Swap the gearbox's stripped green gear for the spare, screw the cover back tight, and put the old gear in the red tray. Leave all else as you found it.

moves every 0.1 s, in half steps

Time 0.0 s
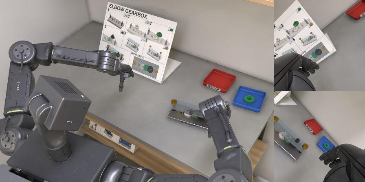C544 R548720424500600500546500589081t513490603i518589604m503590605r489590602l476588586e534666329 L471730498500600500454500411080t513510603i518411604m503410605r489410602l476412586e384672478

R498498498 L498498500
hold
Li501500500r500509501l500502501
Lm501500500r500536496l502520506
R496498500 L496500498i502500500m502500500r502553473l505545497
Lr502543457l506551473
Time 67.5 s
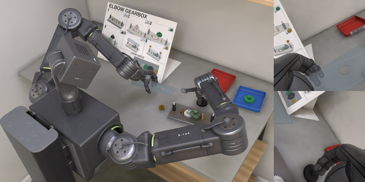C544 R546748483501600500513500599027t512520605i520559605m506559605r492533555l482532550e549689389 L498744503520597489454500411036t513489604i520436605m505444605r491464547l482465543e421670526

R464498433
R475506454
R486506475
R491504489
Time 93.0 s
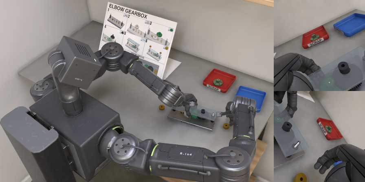C544 R574755459501600500510500600035t513516604i520563605m505563605r492534555l482533550e547699367 L538759478525596490455502411036t512489604i520436605m506444605r491464547l482465543e459703509

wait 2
Lt501494500i500503500m500502500
Lt500501500i500501500m500501500
Li500499500m500499500
Lt500501500i500498500m500498500
L496500500t500501500i500498500m500498500
Lt500502500i500497500m500497500
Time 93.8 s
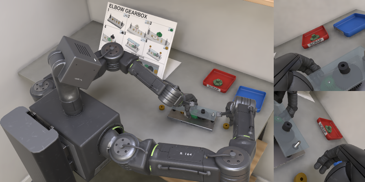C544 R574755459500600500510500600035t513516604i520563605m505563605r492534555l482533550e547699367 L538759478525596490455502411041t512492604i520434605m506442605r491464547l482465543e459703509

Lt500508500i500492500m500488500r500500501l500500501
Lt501513500i500487500m500480500r500502506l501502503
Lt501509500m500483500l501502504
L498496500500498500500t501503500l500501502
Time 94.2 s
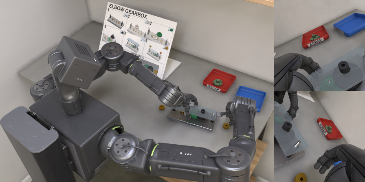C544 R574755459501600500510500600035t513516604i520563605m505563605r492534555l482533550e547699367 L538760478525596490455502411067t512503605i520422605m506424606r491466552l482467546e459703509

L498480500t500498500r501500504l500500501e502480494
L498462500r501500504l500500501e500464494
L496440500r500500502e496450496
L492430501502502500500l500500501e492444497
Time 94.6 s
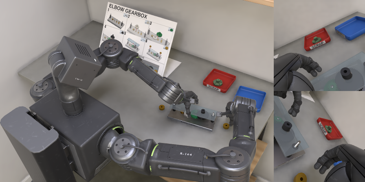C544 R574755459500600500510500600035t513516604i520563605m505563605r492534555l482533550e547699367 L538754478525596490456502410067t513501605i520420605m506421605r492466556l482467547e458698508

L471438512504506506500l500500501e479446513
L446458526507514513500t500498500i500504500m500503500l500500502e462442528
L419478541511522519500t500492500i500510500m500508500e444422534
L398490551513526523500t500489500i500513500m500512500e430404529
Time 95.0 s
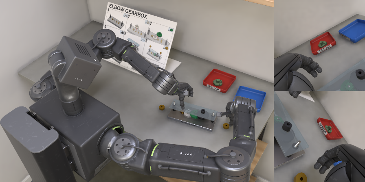C544 R574755459500600500510500600035t513516604i520563605m505563605r492534555l482533550e547699367 L530746482519598492449503414061t513498605i520425605m506424605r492466556l482467549e452686512

L390498555514528525500t500489500i500512500m500512500e424402523
L392506553514528527500t500490500i500506500m500505500e428428523
L413528542511522523500t500497500i500504500m500504500e450470525
L436550532507514516500t500497500e472504524
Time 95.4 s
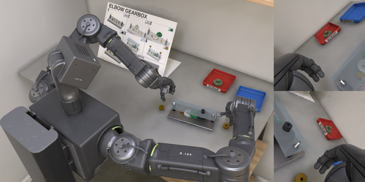C544 R574755459501600500510500600035t513516604i520563605m505563605r492534555l482533550e547699367 L512747491505600499435502424038t513486605i520436605m506435606r492466556l482467550e440673517

L461560517e495522518
L482552507t500493499i499504500m499504499r500500498l501500499e507524509
L492532501500502502500t500499500i499500500m500501500r500500499l501500500
Li500499500
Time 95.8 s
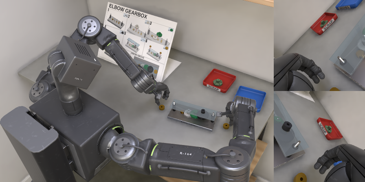C544 R574756459500600500510500600035t513516604i520563605m505563605r492534555l482533550e547699367 L507756494501600500433500426031t513483604i519439605m505438605r492466555l482467549e439676519

Lr500500501l500500501
Lt500501500m500499500
hold
R496502500 L498502500
R492514503 L498514500
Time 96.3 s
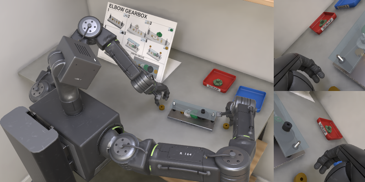C544 R574756459501600500510500600035t513516604i520563605m505563605r492534555l482533550e547699367 L507757494500600500432500426035t513485605i520437605m506437605r492466556l482467550e440676519

R485530507500500502500t500503500i500497500m500497500 L496526498t500497500i500502500m500503500
R484540507t500505500i500495500m500495500 L496534498t500495500i500504500m500505500
R486542505i500495500m500495500 L498536500t500495500i500504500m500505500
R490538503t500504500i500495500m500495500 L498534500t500495500i500504500m500505500
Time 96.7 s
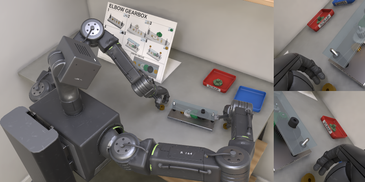C544 R572762460499600500510500600026t513520604i520559605m505559605r492534555l482533550e547701368 L507762493500600500432500426027t513481605i520440605m506441605r492466556l482467550e441680520

R494532502t500504500i500495500m500495500 L496528500t500496500i500504500m500505500
R496520500t500504500i500495500m500495500 L496518500t500496500i500504500m500505500
Rt500499500m500499500 Lt500501500i500504500m500501500
Rt500507498i499497499m500496498r500500499l500500499 Lt500499499i500501500m500501499
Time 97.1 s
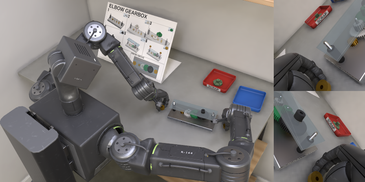C544 R571766460500600500510500600021t513521605i520555606m505555606r492534555l482533550e548702369 L507766493500600500432500426021t513478605i520444605m506445606r492466556l482467550e443683520

Rt501516496i499494498m500493497r500500497l501500498 Lt500491498i499503499m500505498r500500499l500500499
Rt502522493i498491497m499490496 Lt501483495i499506498m499508497r500500497l500500498
R498496500l501500498 L498496500
R498482500t501521493i498490497m500489496r500500498l501500498 L498490500l501500498
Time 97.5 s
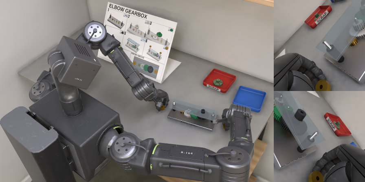C544 R571766460499600500510500600018t513523604i520554605m505555605r492534553l482533548e548702369 L507767493500600500432500426018t513476604i520445605m505445605r492466553l482467548e443683520

R498462500r500500498 L498482500t501486496r500500498l501499498e498484494
R498432500r500500498l500500498 L496470500r500500498
R494412502500498500500e496474496 L496458500r500500498l500500498
R486412505500490500500i499490497r500500498l500500498 L498444500
